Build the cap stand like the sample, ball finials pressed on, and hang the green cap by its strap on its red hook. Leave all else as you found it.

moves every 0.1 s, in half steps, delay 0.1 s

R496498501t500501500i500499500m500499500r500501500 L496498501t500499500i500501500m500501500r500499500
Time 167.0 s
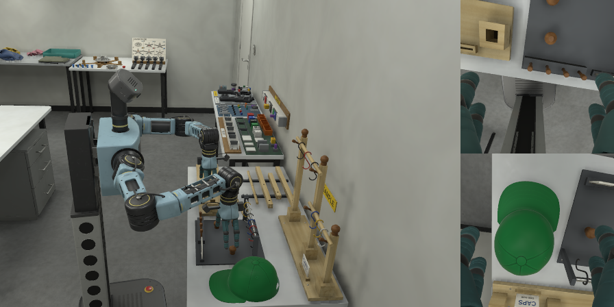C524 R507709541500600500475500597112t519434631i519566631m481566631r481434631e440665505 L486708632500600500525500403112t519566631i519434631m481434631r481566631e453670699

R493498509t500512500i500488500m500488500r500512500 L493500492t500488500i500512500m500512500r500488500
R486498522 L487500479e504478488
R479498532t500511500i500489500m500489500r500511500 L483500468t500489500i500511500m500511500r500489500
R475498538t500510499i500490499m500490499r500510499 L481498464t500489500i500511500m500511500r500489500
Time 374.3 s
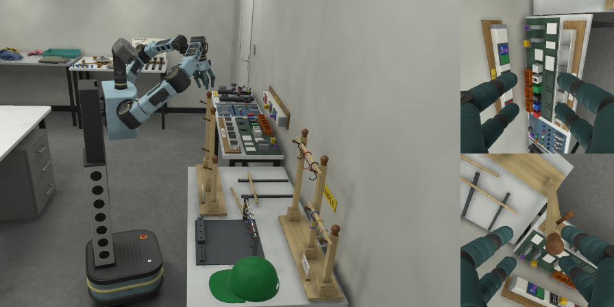C524 R475634763518598504434510574047t519468631i519531631m481532631r481469631e446611693 L472631813564576506424565493039t519527631i519472631m481472631r481527631e375615848

R483494470489454506500e495492479
R482496472492454507500e495492480
R482498472492454507500e493490481
R483502474492452507500e494492483
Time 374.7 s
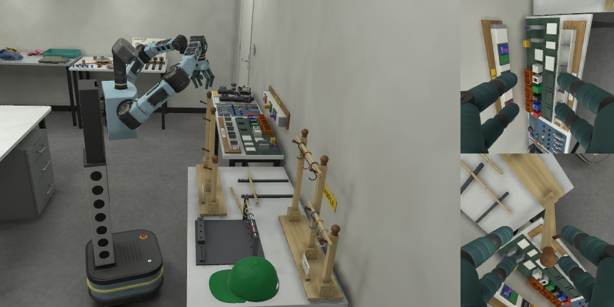C524 R473633758514599502416511553047t519468631i519531631m481532631r481469631e445610689 L472631813564576506424565493039t519527631i519472631m481472631r481527631e375615848

R483502474492452507500
R483502476492452507500
R484504478493454509500e500498487
R483504481494454508500e498496488
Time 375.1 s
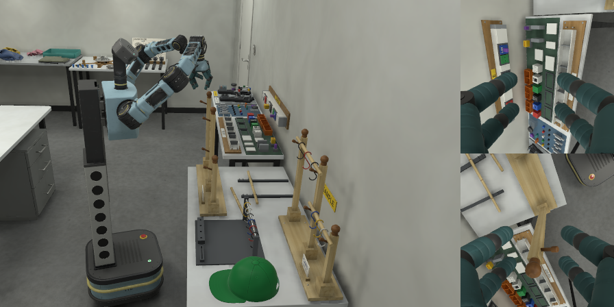C524 R470634754510600501404509527047t519468631i519531631m481532631r481469631e445609686 L472631813564576506424565493039t519527631i519472631m481472631r481527631e375615848

R479502482494454508500e498498488
R475498483497452510500e503504490
R475496483499452509500e506506492
R478494486499458509500e504504492
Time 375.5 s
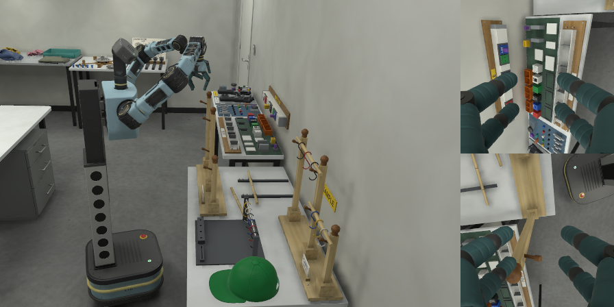C524 R467634751505600500400505501047t519468631i519531631m481532631r481469631e445609683 L472631813564576506424565493039t519527631i519472631m481472631r481527631e375615848

R482496489500466506500e500500494
R487496492499478504500
hold
hold
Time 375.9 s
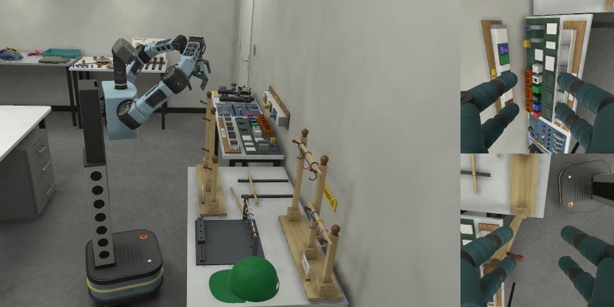C524 R464634749500600500402500479047t519468631i519531631m481532631r481469631e445609681 L472631813564576506424565494039t519527631i519472631m481472631r481527631e375615848

R497498497500498500500
hold
hold
hold
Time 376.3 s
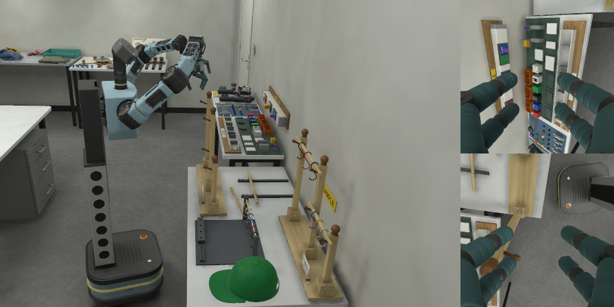C524 R463633749500600500403500477047t519468631i519531631m481532631r481469631e445609681 L472631813564576506424565493039t519527631i519472631m481472631r481527631e375615848

B501494500
B503485500
B506474500
B508465500
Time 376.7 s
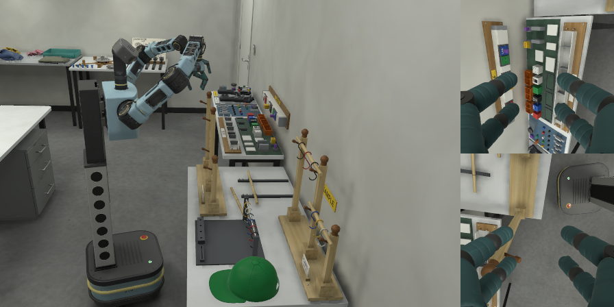C524 R465633747500600500403500477047t519468631i519531631m481532631r481469631e446609679 L473631811565576506424565493039t519527631i519472631m481472631r481527631e377615845

B510456499
B512449499
R497500499 B513443499
B514438500
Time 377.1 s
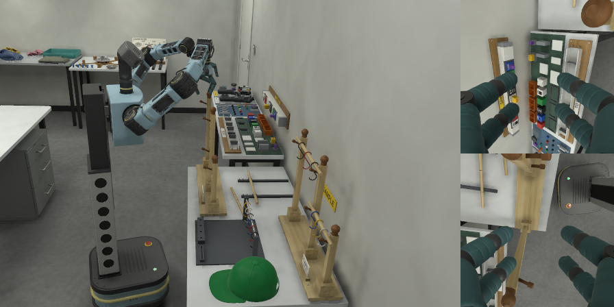C524 R476633728500600500403500477047t519468631i519531631m481532631r481469631e456609663 L485631792564576506424565494039t519527631i519472631m481472631r481527631e387614830

B515435500
B515433500
B515433499
B515435499
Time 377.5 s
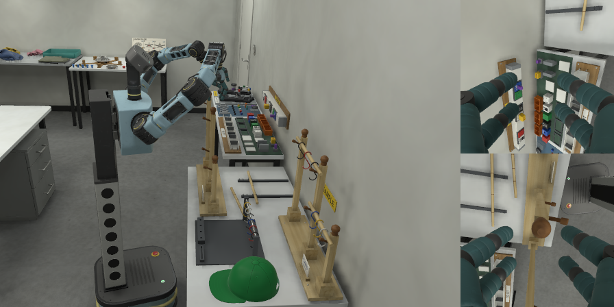C524 R491633704500600500403500477047t519468631i519531631m481532631r481469631e471609639 L500631768564576506424565494039t519527631i519472631m481472631r481527631e402615806

B514439499
B513443499
B512449500
B510456500
